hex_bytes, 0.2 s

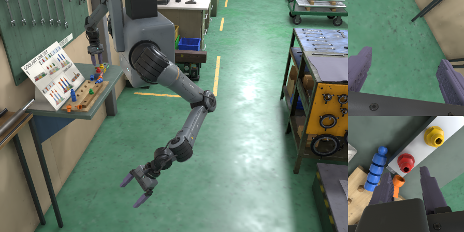R -527 889 2088, -1 100 0, 69 0 73, 41. L -183 973 952, -64 74 -18, -57 -32 76, 94. Base. Camera 1791, 0 53 85, 100 1 0

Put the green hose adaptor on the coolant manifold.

8037FF774800800800914800800800800800800000800800800
